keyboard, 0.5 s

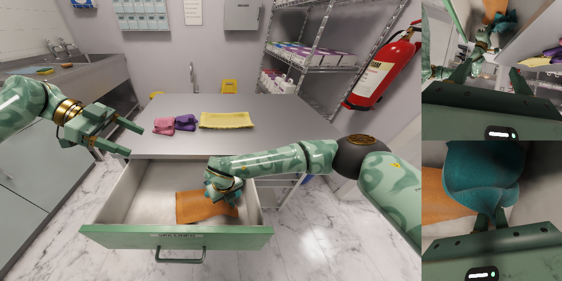R 62 501 269, 17 97 18, 89 -23 39, 15. L -211 243 292, 82 57 0, 0 1 100, 79. Base. Head 0 40. Camera 1221, 0 64 77, 100 0 0

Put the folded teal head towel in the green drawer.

R> d1 z15
